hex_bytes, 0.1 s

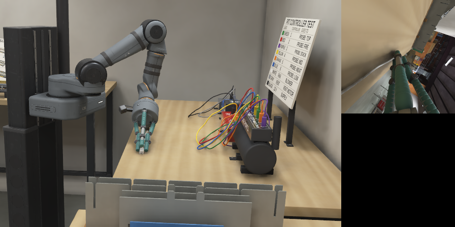R -84 467 1427, -1 50 -86, 86 -44 -26, 16. Base. Camera 1347, 1 23 97, 100 -3 0

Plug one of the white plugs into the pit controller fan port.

7E884D79D800800800FFF800800800
